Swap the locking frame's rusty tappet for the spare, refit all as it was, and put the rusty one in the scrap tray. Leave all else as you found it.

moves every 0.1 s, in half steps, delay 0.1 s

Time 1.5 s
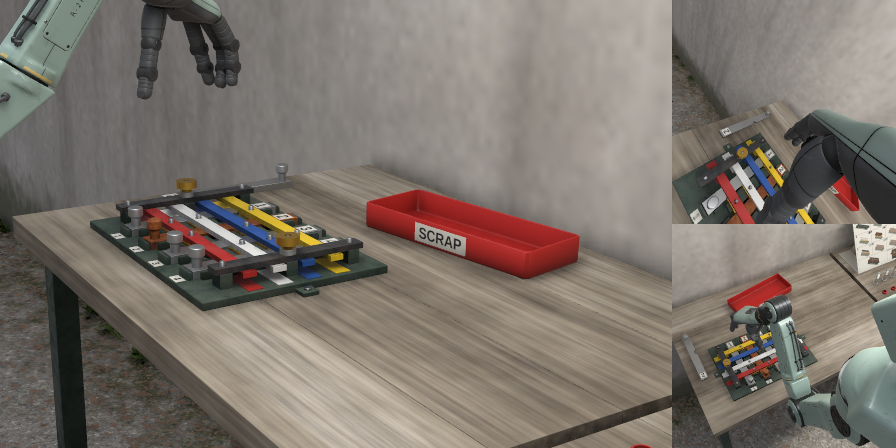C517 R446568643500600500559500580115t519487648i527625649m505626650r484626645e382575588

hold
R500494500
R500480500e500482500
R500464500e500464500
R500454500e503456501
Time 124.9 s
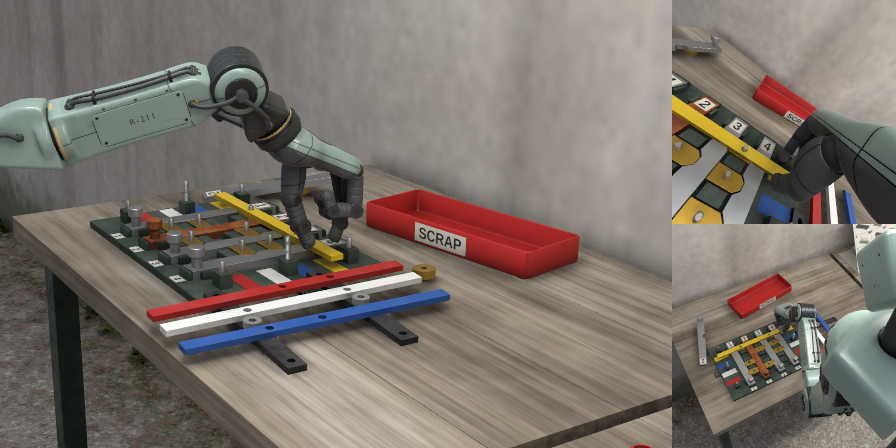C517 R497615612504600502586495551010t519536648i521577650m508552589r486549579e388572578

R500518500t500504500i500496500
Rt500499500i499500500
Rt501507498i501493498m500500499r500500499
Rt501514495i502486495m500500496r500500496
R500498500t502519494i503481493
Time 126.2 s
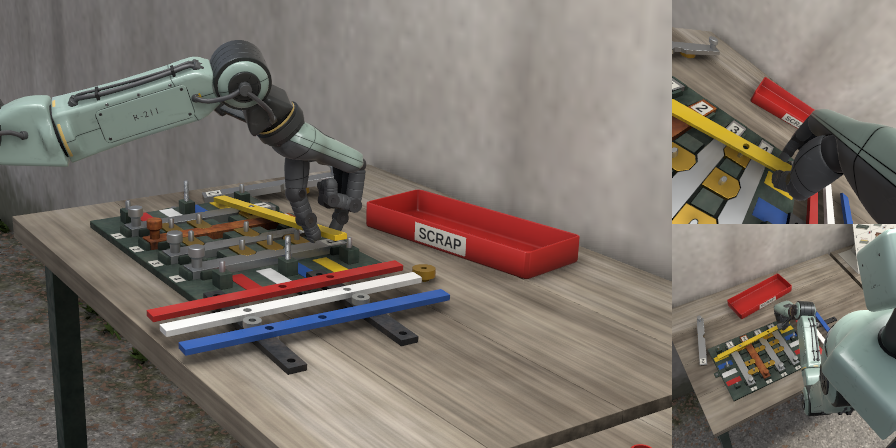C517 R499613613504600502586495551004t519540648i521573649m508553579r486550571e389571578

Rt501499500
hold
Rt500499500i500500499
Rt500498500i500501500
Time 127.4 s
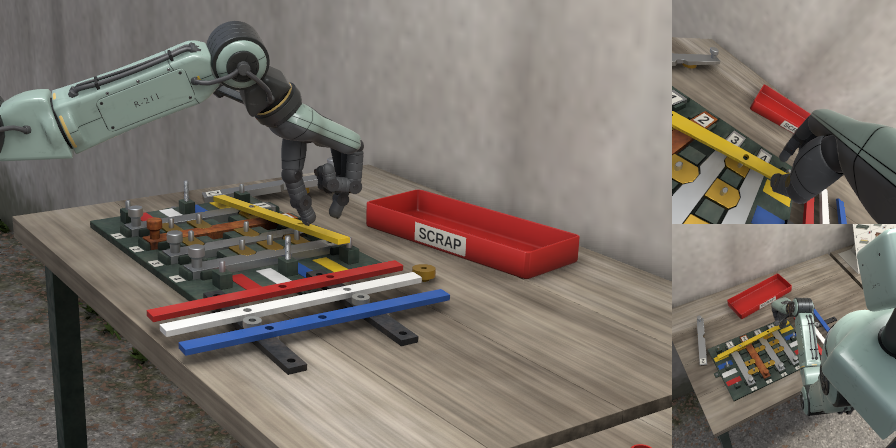C517 R495607618504600502586495551011t519534648i521578649m508551587r486549577e387572580

R445500578m500501502
R447500579500496500500m500501502
R452502570
R465504553
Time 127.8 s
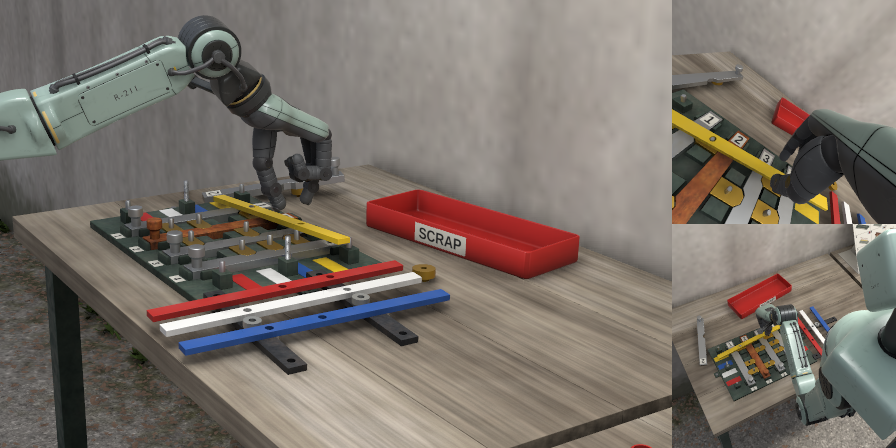C517 R484607635504600502584495554012t519534648i521579649m508552589r486549579e381573583

R476508533501498502500
R487518516
R497526503
R500520500
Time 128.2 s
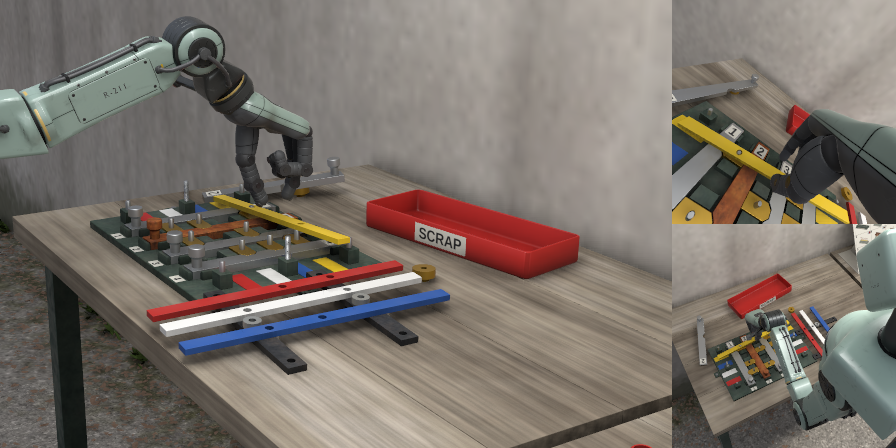C517 R479610641504600502584496554012t519534648i521579649m508553589r486549579e379574584

hold
hold
hold
hold
R502508499
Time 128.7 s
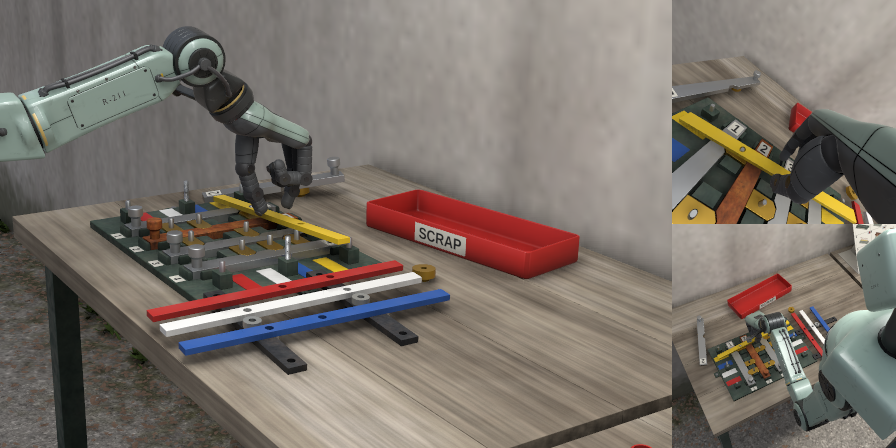C517 R479611641504600502584496554012t519534648i521579649m508553589r486549579e379574584

R504518500i499501501
R504522500t500504501i500497501
R503518501
R501512502t500504500i501494500
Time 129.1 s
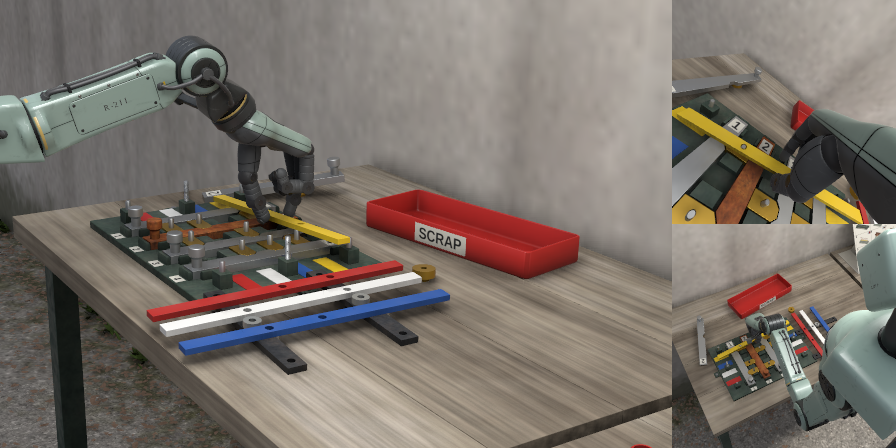C517 R480616641503600502584496554009t519536649i521577651m508553589r486549579e379574584

R500504500t500502499i500498499
Rt501507498i501493498m500500499r500500499
Rt502516495i502486495m500500496r500500497
Rt503524492i504478492r500500496
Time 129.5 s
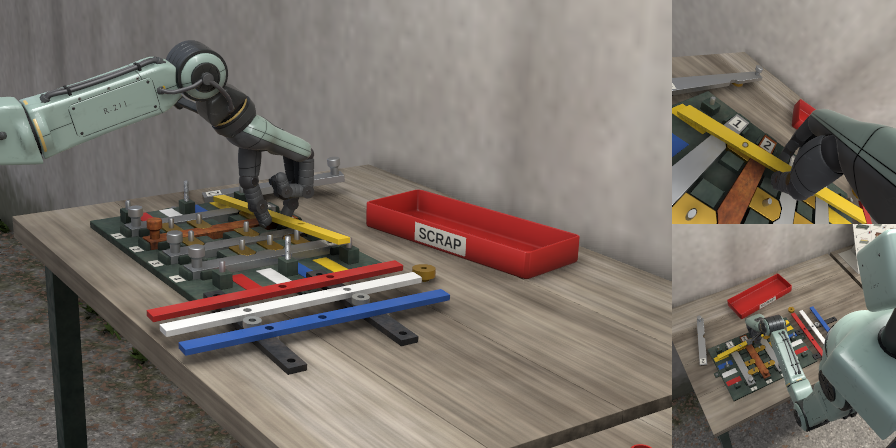C517 R480616641503600502584496554005t519538648i521573650m508553588r486549578e378574584

Rt503525491i504478491m500500496
R501498502502500499500m500500496r500500497
R503496501m500500496r500500497
Rm500500496r500501497
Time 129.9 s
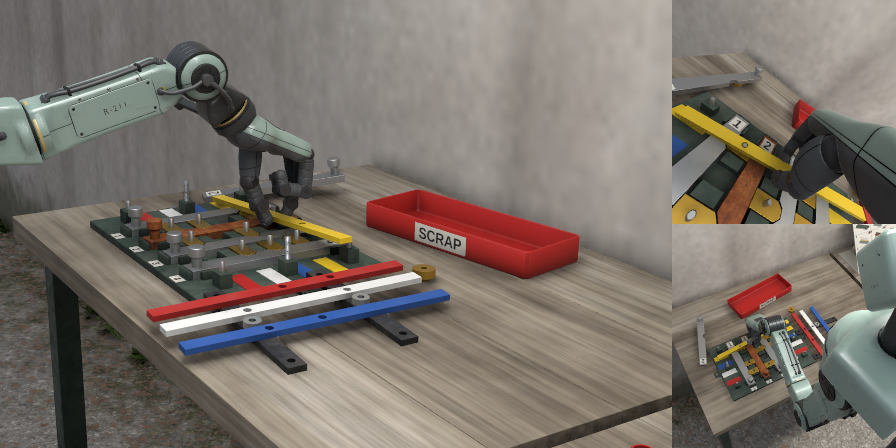C517 R480616641504600503584495554004t520540648i522572649m508553583r486549574e378574583

Rm500500496r500501497
hold
Rm500500497r500501497
R500490500
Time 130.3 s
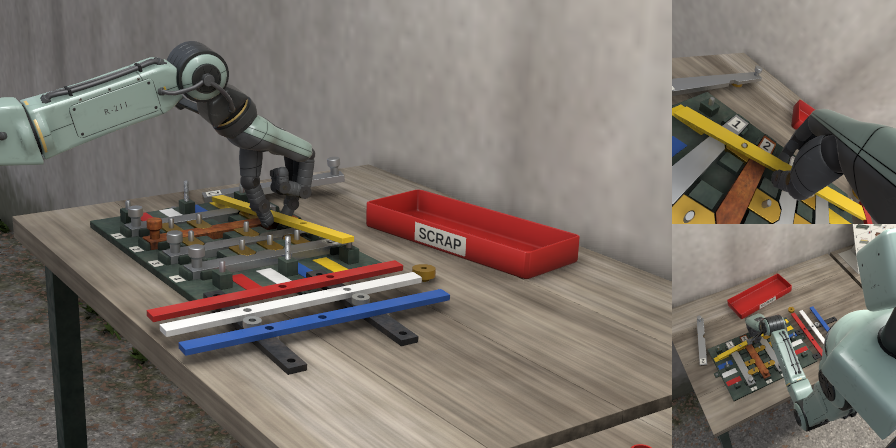C517 R480616641504600503584495554004t519540648i522572649m508553578r486550570e379574583

R500476500m500501497r500501497
R500458500
R498440501
R500440496500504500500
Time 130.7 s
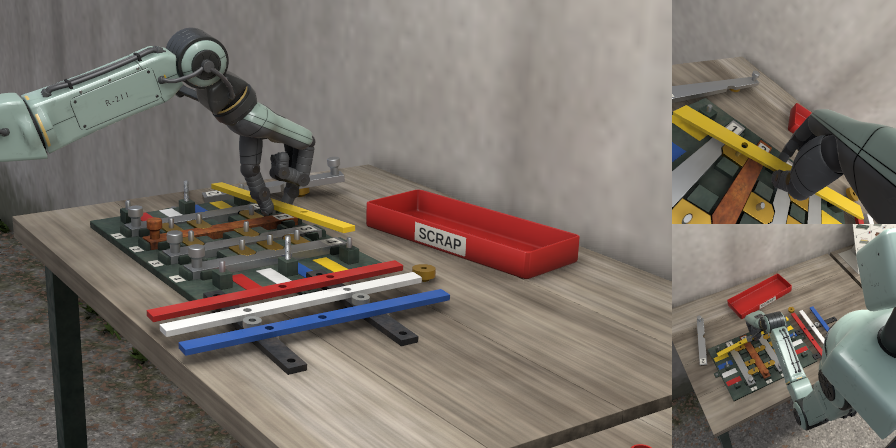C517 R480608641504600503584495554004t519540648i522572649m508554575r486551567e380573584

R501460487500508500500
R506480472500512500500
R511492453502522499500
R513498439503530501500
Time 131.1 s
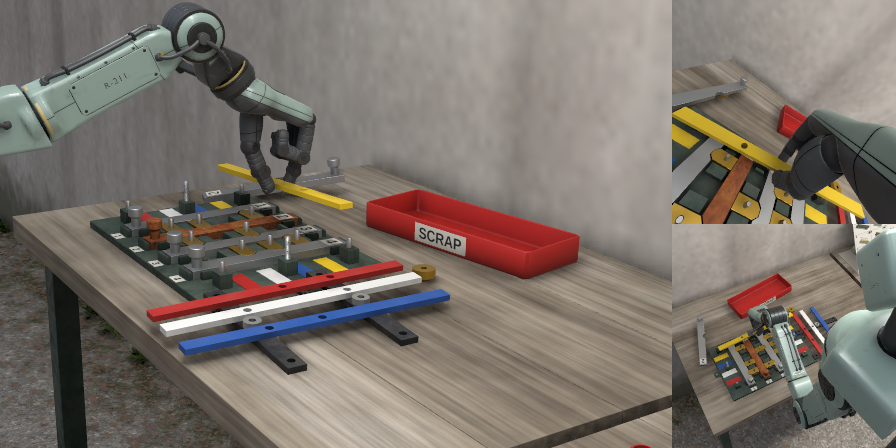C517 R482603635505600503589494545004t519540648i522572649m508554575r486551567e379574583

R513498430503532501500
R516496427502534499500
R516498427502536499500
R516498427502536499500
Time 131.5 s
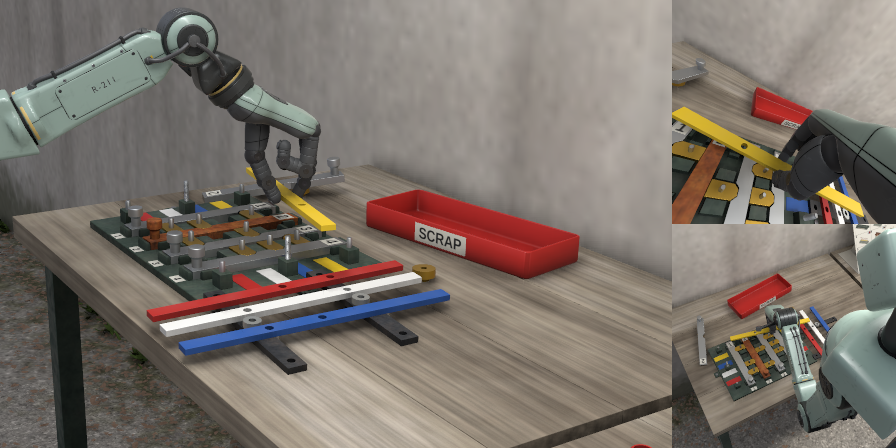C517 R486603619505600505598494520004t519540648i522572649m508554575r486551567e377575580

R518496426502536499500
R518496426500536500500
R516498427501536502500
R516498427503536501500
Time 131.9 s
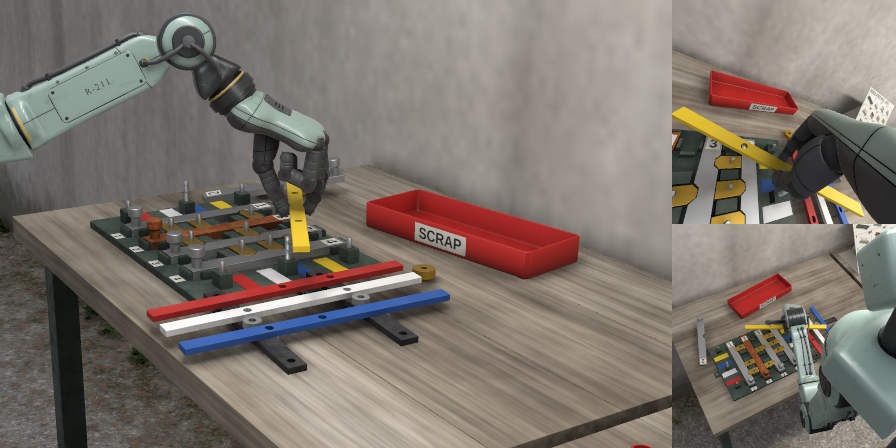C517 R490603603506600505600495492004t519540648i522572649m508554575r486551567e377575578

R516496427503536501500
R516496427503536501500
R516496427501536502500
R516498427501536502500
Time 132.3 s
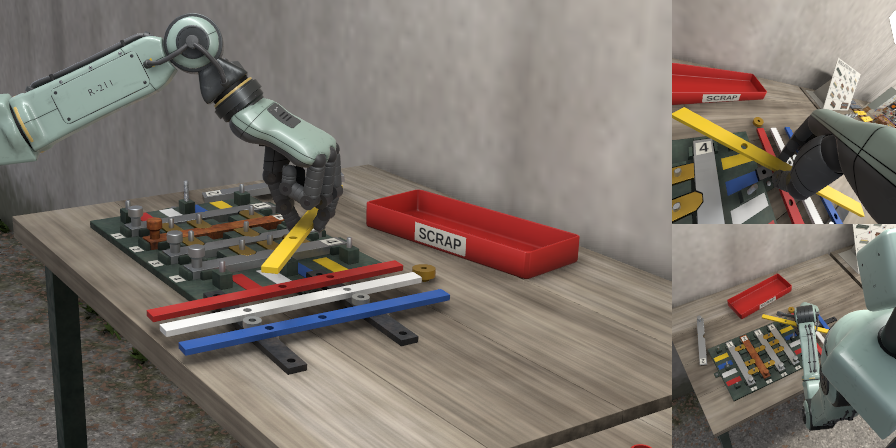C517 R493603586506600506593496465004t519540648i522572649m508554575r486551567e379574577

R516498427503536501500
R516496427503536501500
R518496426501536502500
R516498427501534502500
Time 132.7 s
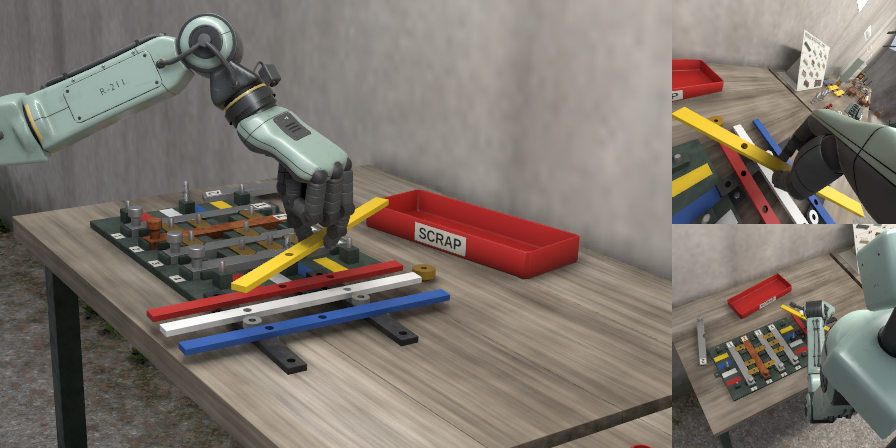C517 R497603570507600507580499440004t519540648i522572649m508554575r486551567e385573575

R516496427503534501500
R516496427503536503500
R517498429501536504500
R516510436501532504500
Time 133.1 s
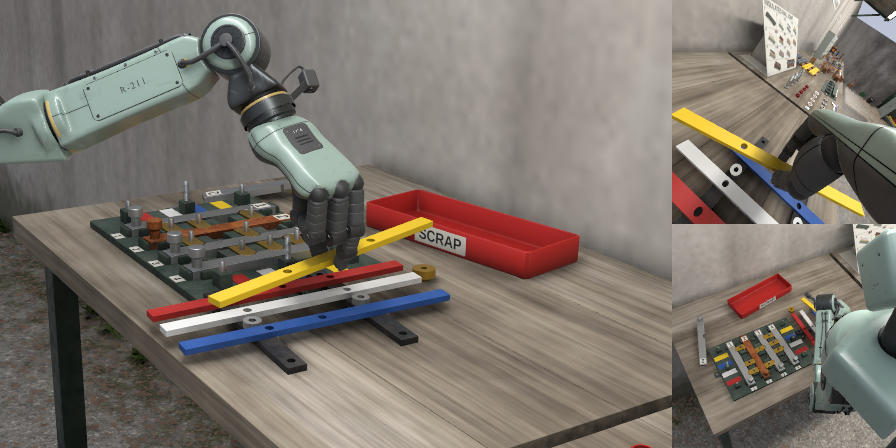C517 R501603553506599508561502421004t519540648i522572649m508554575r486551567e393570573

R513532450501524502500
R506556467501516502500t505524492i503478492r500501500
R502572484500508500500
R500568496t503512497i502489497
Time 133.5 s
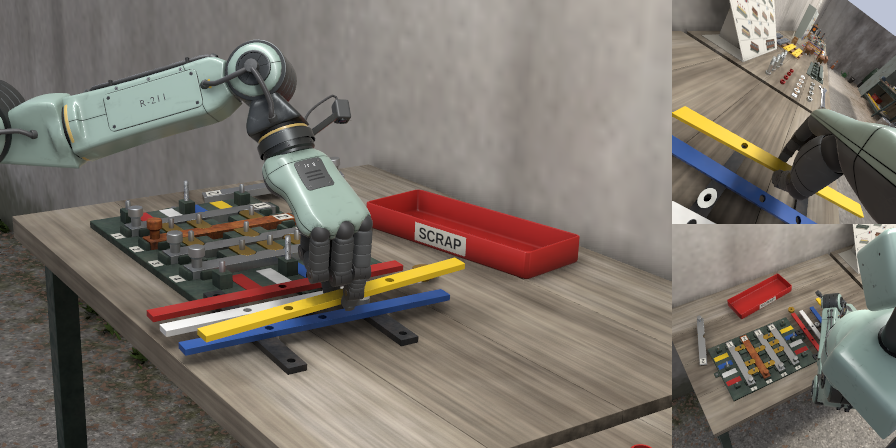C517 R503613546506599508550505413004t519540648i521573650m508554575r486552567e397569571

R498546501t499500500i501499500r500499500
R498520501t499499500i501500500
R498504501t498499499i500500499
Ri500500499
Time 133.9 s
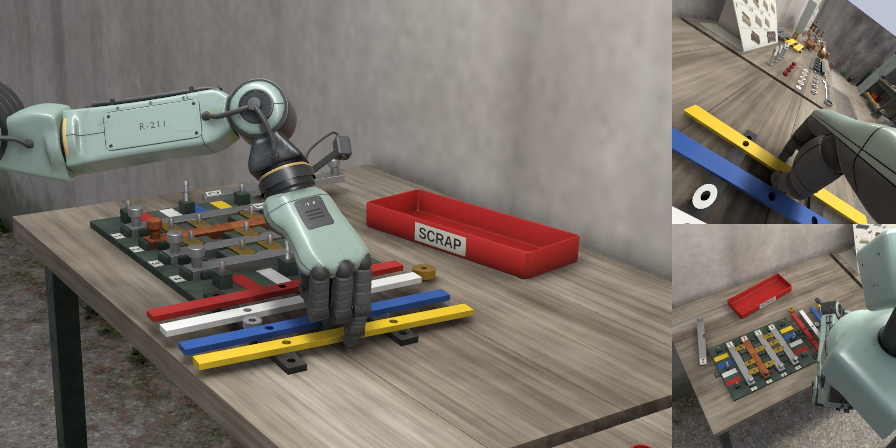C517 R503621545506599508549504413008t520538648i522575650m508554575r486551567e395569571

Rt499499499i500500499
Rt500498500i500502500
Rt500498500
hold
R498502501t500498500m500499505r500499505
Rt500498501
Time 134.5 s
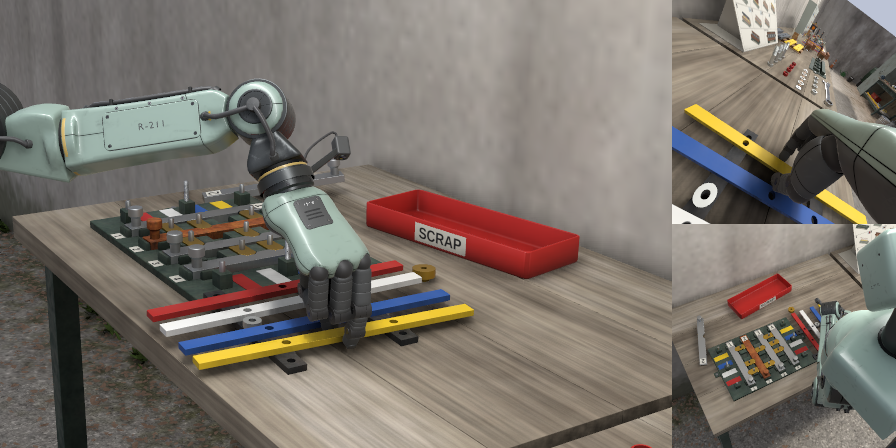C517 R503621545506599508550504413010t519536648i522577650m508554576r486551567e395569571

Rt500497501r500499503
hold
hold
hold
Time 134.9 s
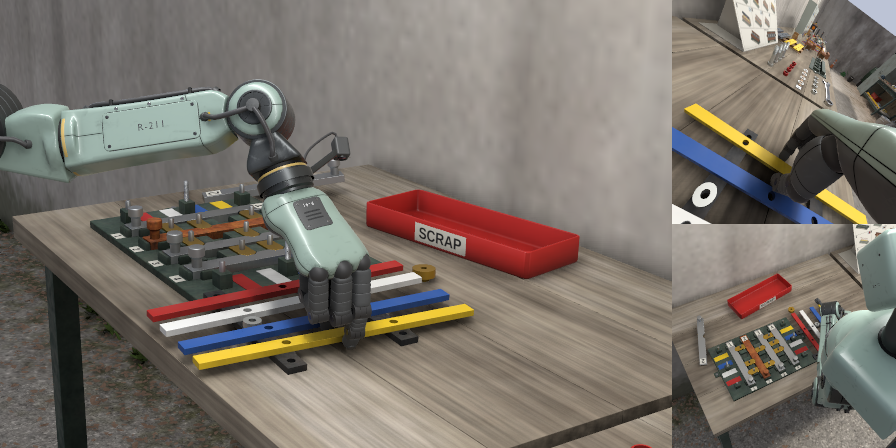C517 R503622545506599508550504413011t519535648i522577650m508553580r486550572e395569571

Rt500498500
R500494500
R500480500t500498500
R500472500
R500472500t501500500i499501500m500500503r500499504
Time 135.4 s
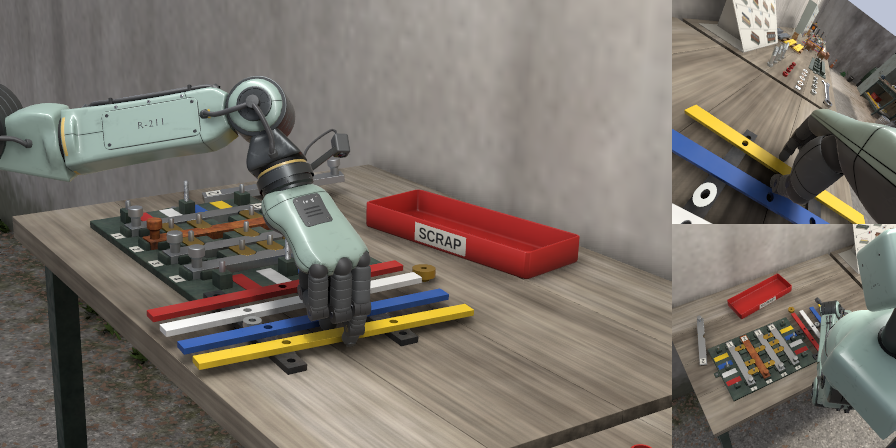C517 R503620545506599508550504413013t519533648i522577650m508553580r486550572e395569571

R500478500m500501504r500499506
Rm500502505r500499506
Rm500501504
Rr500500502
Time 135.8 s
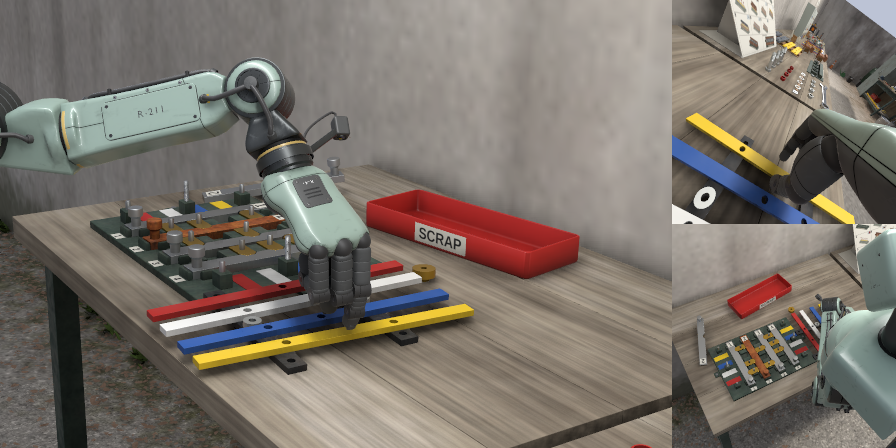C517 R503615545506599508550504413014t520533648i521578650m508554585r486548578e396569571

Rm499500502
Rt500500501i500502501m499498504
Rt500491503i500513503m499500510
Rt499475503i501524503m499510536
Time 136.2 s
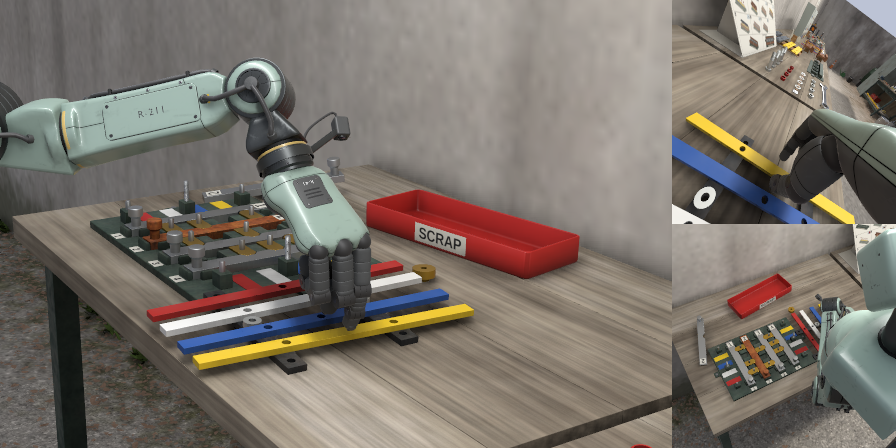C517 R503615545506599508550504413018t519530650i521583651m507553592r486548579e396569571

Rt500464500i505536500m498542555
Rt500465496i509532496m500567546
Ri508520496m502550522
Rm502529503
